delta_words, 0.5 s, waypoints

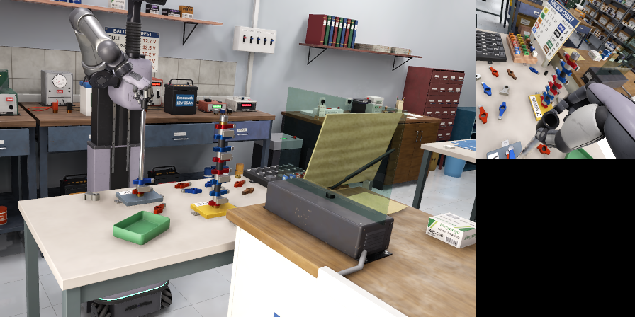R -299 227 1488, 10 93 36, 97 0 -26, 11, tips 13 22 104, 13 54 106, 5 37 57, -8 35 51. Base. Camera 586, 3 26 97, 100 -10 0

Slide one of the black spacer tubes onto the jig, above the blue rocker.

R down 61 close 11t500505499i501494498m500500500r500500500 B500500500
